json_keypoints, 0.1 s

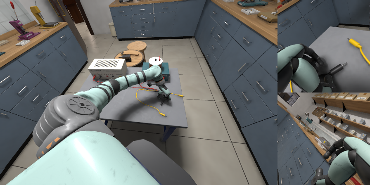R 488 -361 193, 61 8 -79, 79 -7 61, 14, tips 14 21 91, 14 58 92, 6 36 62. L 467 182 23, -33 -5 -94, -17 99 1, 14, tips 14 -21 91, 14 -58 91, 5 -36 63. Base. Head 40 47. Camera 124 51 588, 41 44 -80, 64 -77 -9
{"right": {"points": [414.3, -370.7, 286.8, 474.7, -359.4, 182.4, 501.2, -361.8, 202.8], "thumb": [13.8, 20.8, 90.8], "index": [14.2, 57.5, 91.7], "middle": [5.6, 36.3, 62.2]}, "left": {"points": [506.4, 188.0, 136.0, 464.3, 198.6, 22.9, 470.0, 165.4, 22.6], "thumb": [14.4, -20.9, 90.6], "index": [14.3, -58.2, 91.2], "middle": [5.5, -36.2, 62.5]}, "base": [0.0, 0.0, 0.000], "head": [0.700, 0.821]}

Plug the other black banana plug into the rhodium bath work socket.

{"right": {"points": [414.0, -370.5, 287.0, 474.2, -359.3, 182.4, 501.1, -361.7, 203.2], "thumb": [13.6, 20.1, 90.7], "middle": [5.6, 36.3, 62.3]}, "left": {"points": [485.5, 184.6, 127.3, 453.0, 196.2, 11.1, 458.7, 162.9, 11.1], "thumb": [14.4, -20.8, 91.0], "middle": [5.5, -36.2, 62.0]}, "head": [0.698, 0.821]}
